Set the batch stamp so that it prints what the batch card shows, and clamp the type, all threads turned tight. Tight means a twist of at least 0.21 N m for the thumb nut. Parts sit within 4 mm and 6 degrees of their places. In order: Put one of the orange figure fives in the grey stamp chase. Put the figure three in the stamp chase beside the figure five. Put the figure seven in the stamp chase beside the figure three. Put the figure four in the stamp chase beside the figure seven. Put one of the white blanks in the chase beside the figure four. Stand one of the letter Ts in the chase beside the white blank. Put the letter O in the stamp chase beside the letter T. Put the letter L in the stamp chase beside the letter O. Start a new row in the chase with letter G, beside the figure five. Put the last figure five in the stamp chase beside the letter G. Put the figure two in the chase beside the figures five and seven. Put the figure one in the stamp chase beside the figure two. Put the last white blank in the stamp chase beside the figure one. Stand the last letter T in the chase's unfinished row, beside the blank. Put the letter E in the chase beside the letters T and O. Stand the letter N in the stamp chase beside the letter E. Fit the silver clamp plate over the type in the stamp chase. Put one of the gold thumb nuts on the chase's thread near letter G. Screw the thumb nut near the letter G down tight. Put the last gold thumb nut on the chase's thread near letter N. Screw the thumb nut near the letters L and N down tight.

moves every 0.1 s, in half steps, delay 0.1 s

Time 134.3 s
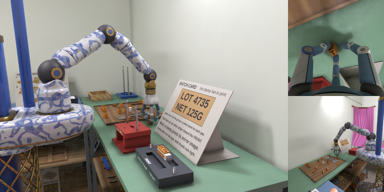C510 R510596587500600500588500453034t500475647i521513646m478512646e456478563

Rt500512500i490494500m510494500
Rt500502498i499499499m502498498
Rt500503496i498499497m506494495
Rt500507495i496497496m510491493
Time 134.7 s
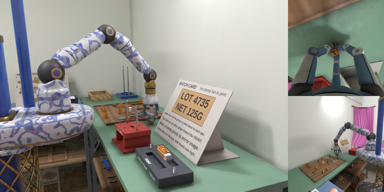C510 R510596587500600500588500453019t500483648i513507646m483512648e456478563

Rt500509496i494496496
Ri494497497m509491495
Rt500509496i497498498m508490495
Ri498499499m508489495
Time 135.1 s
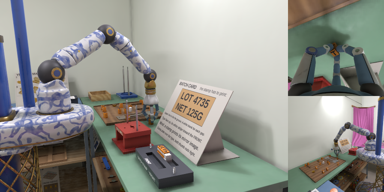C510 R510596587500600500588500453014t500483646i508505642m485512646e456478563

hold
hold
R500480500
R500458500m507488495
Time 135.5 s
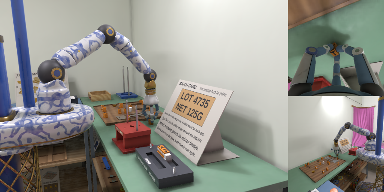C510 R510596587500600500588500453014t500483646i508505642m485512646e456478563

R501442498
R501434492500502500500
R502420471500510500500
R504406453502518501500
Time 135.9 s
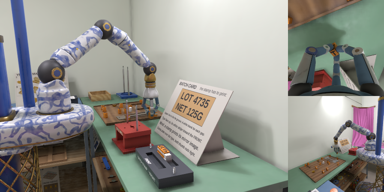C510 R510583586501600500588499452014t500483646i508505642m485511646e451468558

R506398441502524501500
R508400435500526500500i499500500m507487495
R507414439500524500500
R504430446500520500500
